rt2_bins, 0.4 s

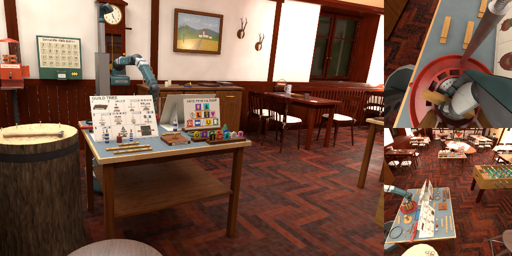R 165 -507 846, -60 50 -63, 66 -14 -74, 3, tips 15 31 125, 16 56 126, 7 43 72. Base. Camera -520 -2695 1311, 44 86 -25, 89 -44 5

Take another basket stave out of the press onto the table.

0 129 131 140 128 129 128 255 128 130 127 128 125 127 128 128 126 128 128 128
